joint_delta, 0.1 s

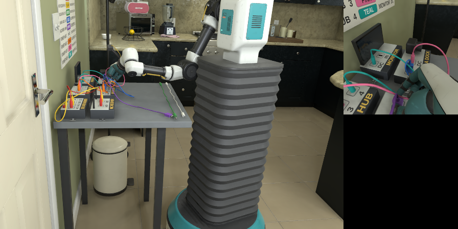R joints 21 0 80 -47 -81 119, 543 -362 926, 56 -17 -81, -29 -96 0, 7, tips 15 31 124, 15 62 125, 7 44 74, -10 40 66, -21 39 59. Torso joints 415. Base. Camera 943 1206 1338, -43 -84 -34, -90 44 6

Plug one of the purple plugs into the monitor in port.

R500499499499501501493t502508498i502493498m500500499r500500499l500500500 B500500500
